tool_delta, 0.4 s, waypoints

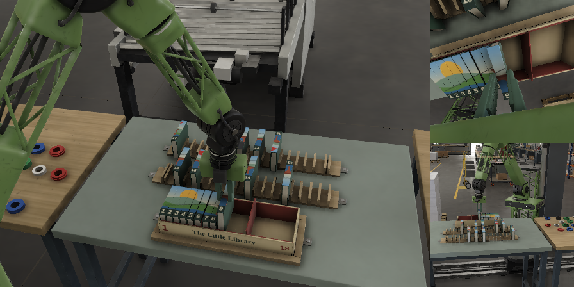R -18 821 828, 0 100 -3, 97 -1 -26, 18. Base. Camera 933, -3 61 79, 100 6 0

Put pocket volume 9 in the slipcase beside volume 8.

R498496528500504500492
